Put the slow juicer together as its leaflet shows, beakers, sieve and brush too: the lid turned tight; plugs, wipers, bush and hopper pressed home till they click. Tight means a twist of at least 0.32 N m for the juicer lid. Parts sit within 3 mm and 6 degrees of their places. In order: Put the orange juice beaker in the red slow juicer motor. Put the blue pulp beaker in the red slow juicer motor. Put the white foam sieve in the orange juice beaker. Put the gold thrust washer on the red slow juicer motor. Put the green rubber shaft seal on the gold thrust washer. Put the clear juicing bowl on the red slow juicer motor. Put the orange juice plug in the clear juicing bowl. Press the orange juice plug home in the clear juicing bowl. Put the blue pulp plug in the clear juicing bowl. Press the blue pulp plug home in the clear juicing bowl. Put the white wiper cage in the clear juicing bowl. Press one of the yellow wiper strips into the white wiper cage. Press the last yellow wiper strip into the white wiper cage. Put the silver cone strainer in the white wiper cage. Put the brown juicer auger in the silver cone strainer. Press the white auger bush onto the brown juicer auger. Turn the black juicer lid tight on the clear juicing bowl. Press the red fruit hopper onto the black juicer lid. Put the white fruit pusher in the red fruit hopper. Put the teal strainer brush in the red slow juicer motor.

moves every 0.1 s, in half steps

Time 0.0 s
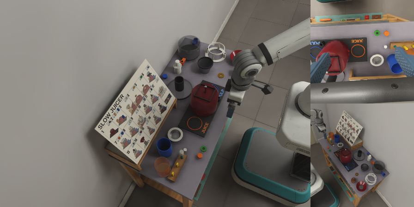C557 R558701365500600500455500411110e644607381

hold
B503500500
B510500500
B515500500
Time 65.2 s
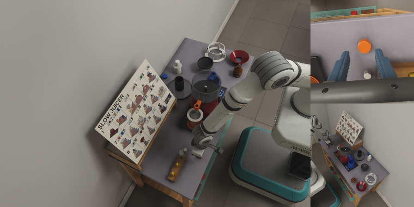C557 R528785346501600501451502413042e578649362

R501508496
hold
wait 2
R500514500
R500530500
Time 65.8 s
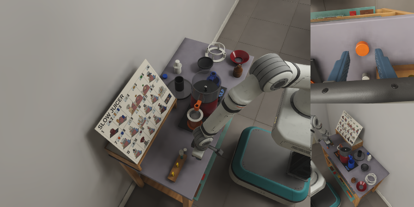C557 R528787346501600501451501413042e577650361

R500540500498498499500
R500538500
R502522501
hold
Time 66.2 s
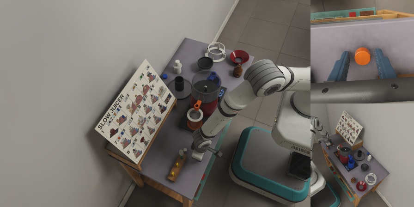C557 R528794346501600500452501412042e574655361

hold
R500500500
hold
hold
hold
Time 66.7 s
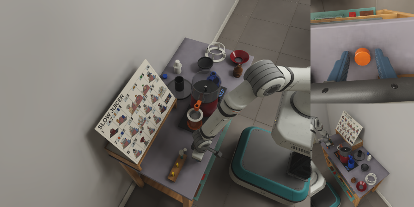C557 R528795346501600500452501412042e574655361

R500498500500500500478
hold
hold
R500500500
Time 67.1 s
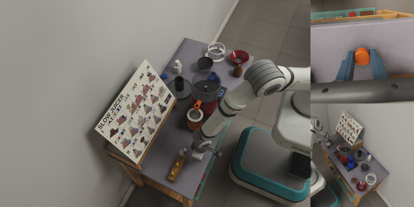C557 R528794346501600500452501412025e574655361

hold
hold
R500490500500500500494
R500472500
R502446508
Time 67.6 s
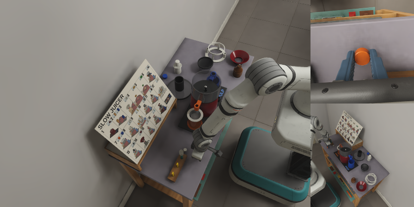C557 R528791346501600500452501412025e575654361

R503422521
R501408539
R500406555
R501410568
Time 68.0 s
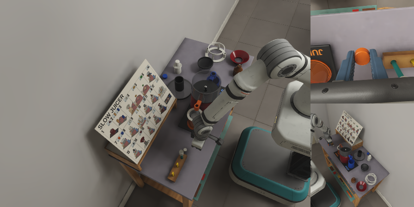C557 R528773354501600500452500412024e582641367

R500416577
R501422582
R500428587
R500432591
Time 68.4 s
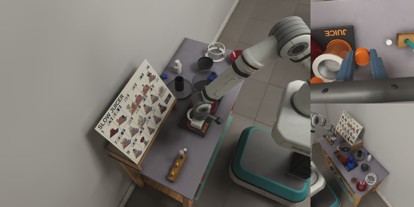C557 R528757371501600500452500412024e590631378

R498436594
R499442593
R500450591
R500462577
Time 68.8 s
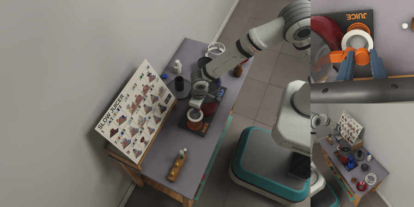C557 R528745390501600500452500412024e597625387

R499480557
R500492533
hold
hold
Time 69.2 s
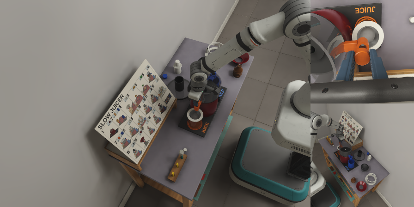C557 R528744396501600500452501412024e598624391

hold
hold
hold
R500512500500502500500
R500522500
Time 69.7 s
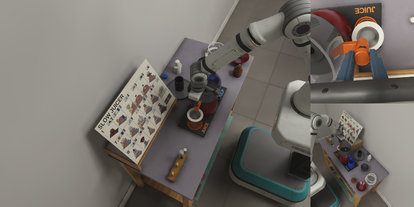C557 R528744396501600500452501412024e598625391

R500524500
R500516500
R501514498
R500514500
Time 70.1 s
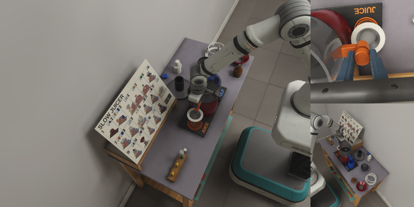C557 R528748396501600500451501413024e596626391

R500510500
hold
hold
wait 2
R500500500499500502510
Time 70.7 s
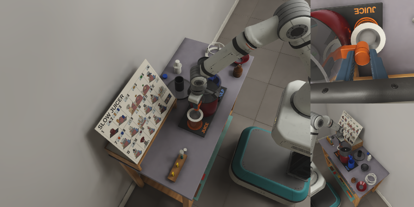C557 R528750396501600500451501413024e595627391

R500500500499500502508
R500498500500500500500
hold
hold
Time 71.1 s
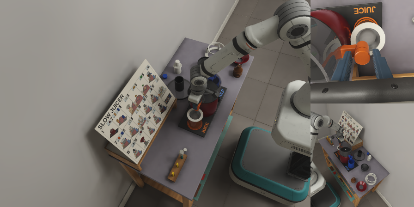C557 R527750396501600500452500413034e595627391

hold
hold
hold
R500488500504500498500
R499478497508500496500
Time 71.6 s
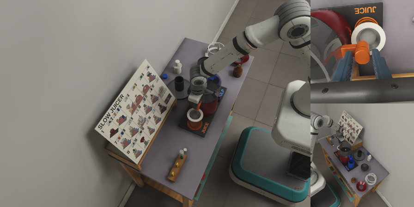C557 R527748396502600501451502413032e595626391

R497474493516500491500
R498480492526500486538
R494488491534500482500
R492494490535500480500
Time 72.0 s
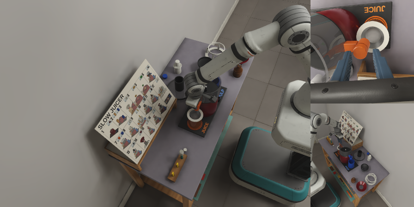C557 R527745394512597520453523415040e594628386

R495500489535500480500
R495504489537500481500
R495506489537500481500
R494506491535500480500
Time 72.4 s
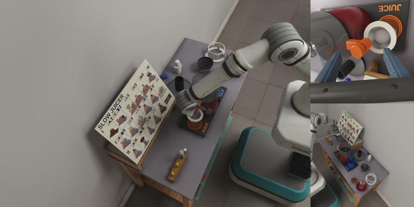C557 R526745392525587543458550424070e585636378

R497508493535500480500
R498510496537500481500
R501514498537500481500
R502518504535500480500
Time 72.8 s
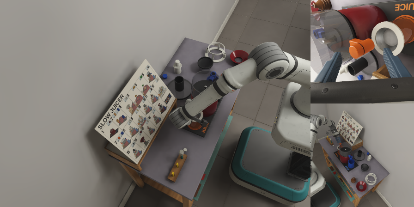C557 R525748392536569563466573440070e577647371

R507520512535500480500
R509522516535500480500
R511520519535500480500
R513516520535500480500
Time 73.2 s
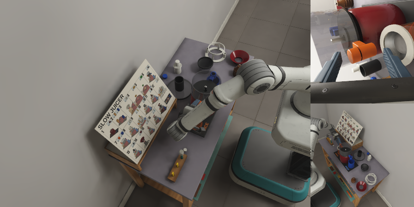C557 R527752394543549576477587457070e569660366

R511510519535498480500
R509506516534498482500
R505502511526500486500
R506500506518500491500
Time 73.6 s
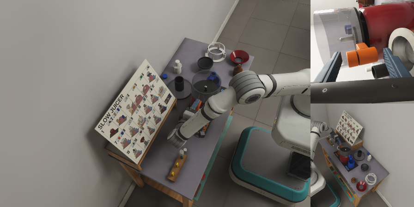C557 R529753398548523585489597480070e565672364

hold
R502500501504500498500
R500500500
hold
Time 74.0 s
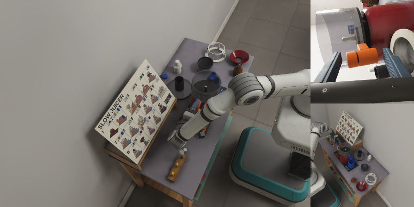C557 R529753398548520585491598482070e564674364

hold
R502498501
R501498503498500499460
R501500503498500499460
R502500501500502500460
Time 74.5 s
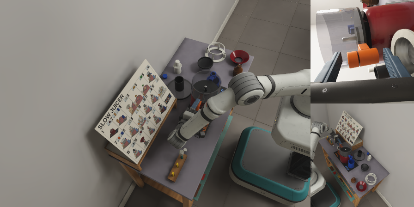C557 R529753398548520585491598482065e564674364

R500500500500502500460
R500500500500502500460
R500500500500500500460
R500498500500500500460
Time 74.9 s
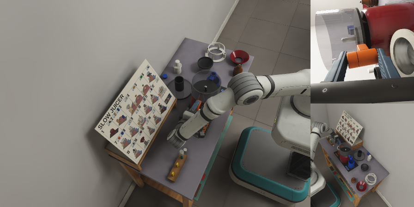C557 R529753398549520585491598482049e564674364

R501498498500500500460
R500498500500500500460
hold
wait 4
R501498498502500501516
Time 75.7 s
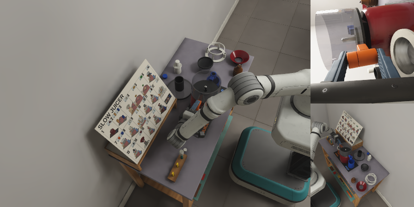C557 R529753398549521585491598481048e564674364

hold
hold
hold
hold
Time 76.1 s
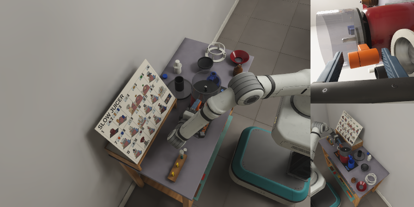C557 R529753398549521585490598482064e564674364

hold
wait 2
R491496484
R480490468500498500500
R475480457
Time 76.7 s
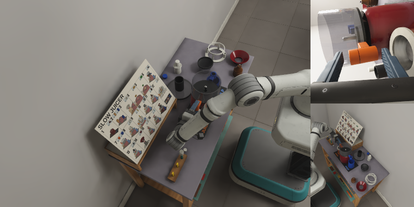C557 R527752395549520585490598482064e564675363

R479470460500498500500
R488452475
R497434493
R509414516496498502500
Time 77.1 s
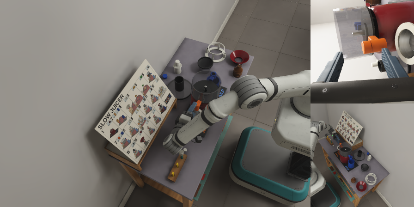C557 R524745390548520585491598482064e566671360

R518404531491496506500
R527406549487494508500
R533418565485494512484
R537436582481492514500
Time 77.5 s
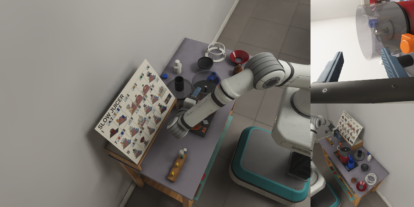C557 R529725399543530585486595474064e576650367

R536450591477490516500
R533464599472488517500
R525476603471488519500
R517490605468488520500
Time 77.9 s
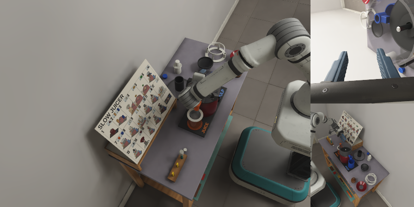C557 R535717419532550581478586455048e591630380

R509502602468486520500
R497512599468486520500
R488520595466486518500
R474530590466486518500
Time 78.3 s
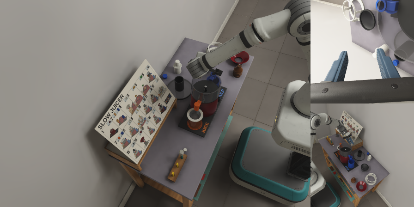C557 R536718437519568571472572437048e601622392

R464536587467486517500
R453544582467486517500
R443550579466486516500
R434556574466486516500
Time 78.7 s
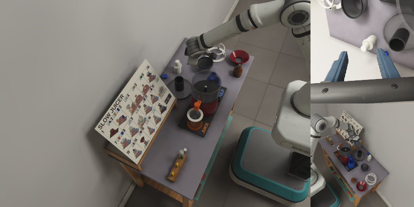C557 R528726455504585553472552419048e600625404

R430562566468488515500
R425568558470488513500
R422572552472488510500
R421576546475488510500
